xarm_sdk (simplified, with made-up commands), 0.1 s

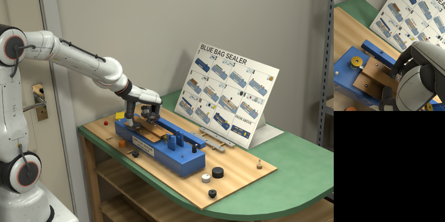R 585 120 77, 2 -2 -100, 100 -1 2, 11, tips 24 43 154, 25 86 156, 9 64 89, -14 61 79, -31 60 72. Base. Camera -321 -1293 960, 52 73 -44, 80 -60 -5
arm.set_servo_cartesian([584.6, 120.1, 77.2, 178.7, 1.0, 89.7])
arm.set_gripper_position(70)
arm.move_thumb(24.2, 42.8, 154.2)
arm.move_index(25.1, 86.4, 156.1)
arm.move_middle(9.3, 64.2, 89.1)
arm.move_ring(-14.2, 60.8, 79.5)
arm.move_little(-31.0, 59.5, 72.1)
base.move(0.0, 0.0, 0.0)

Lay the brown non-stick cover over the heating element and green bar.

arm.set_servo_cartesian([585.3, 120.8, 72.5, 178.6, 1.0, 89.7])
arm.set_gripper_position(0)
arm.move_thumb(25.0, 53.0, 150.4)
arm.move_index(27.1, 75.4, 151.1)
arm.move_middle(9.3, 64.2, 89.0)
arm.move_ring(-14.4, 61.2, 79.2)
arm.move_little(-30.3, 59.5, 72.1)
base.move(-0.1, -0.2, 0.0)
